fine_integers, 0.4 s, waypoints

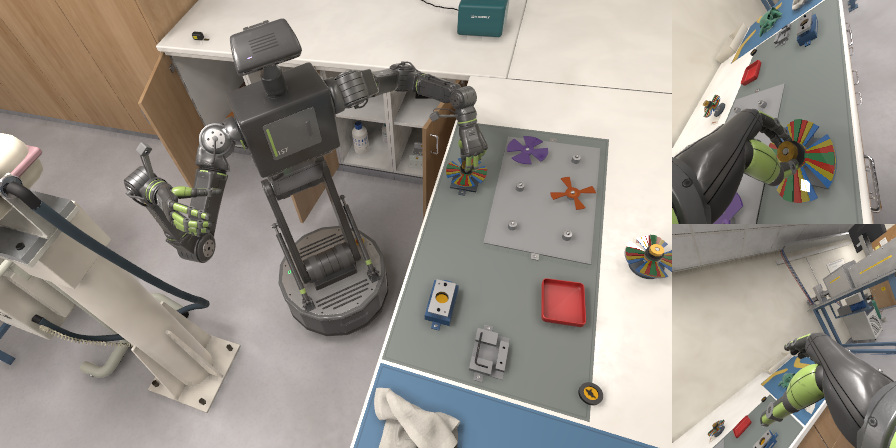R 416 -271 503, 40 89 -22, 89 -32 34, 96, tips 15 -12 123, 21 106 124, 4 106 125, -13 107 122, -28 104 102. L 275 512 80, 0 1 -100, -98 19 0, 25, tips 18 -25 124, 23 -66 125, 5 -65 125, -10 -41 57, -22 -41 51. Base. Camera 1195 -154 1280, -60 12 -79, 38 91 -15
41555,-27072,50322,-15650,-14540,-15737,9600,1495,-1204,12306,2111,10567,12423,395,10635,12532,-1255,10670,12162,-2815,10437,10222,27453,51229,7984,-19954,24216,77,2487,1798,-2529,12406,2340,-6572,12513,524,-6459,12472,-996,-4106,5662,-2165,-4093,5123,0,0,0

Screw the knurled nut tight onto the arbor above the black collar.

41550,-27156,50303,-15651,-14520,-15732,9600,1492,-1200,12307,2112,10562,12425,393,10631,12533,-1256,10666,12164,-2815,10434,10224,27444,51055,7977,-18902,25063,106,922,1691,-5990,11005,2159,-4821,11913,524,-5001,11774,-969,-4285,5575,-2147,-4147,5071,1,-20,-3
